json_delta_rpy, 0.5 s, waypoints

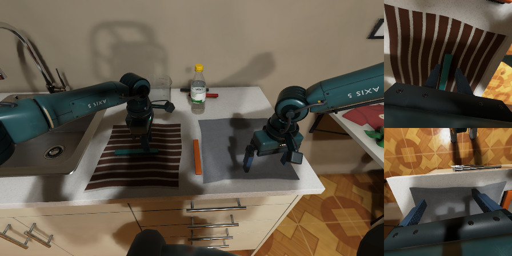R 383 -293 985, 0 0 -100, 0 100 0, 110. L 552 41 970, 0 0 -100, -98 20 0, 36. Base. Head -12 42. Camera 111 -17 1414, 73 -15 -67, -21 -98 0

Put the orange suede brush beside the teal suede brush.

{"left": {"position": {"x": -41.4, "y": -59.6, "z": 11.2}, "rotation": {"roll": -0.1, "pitch": 0.2, "yaw": -34.2}}, "head": {"pan": 0.1, "tilt": 0.0}}
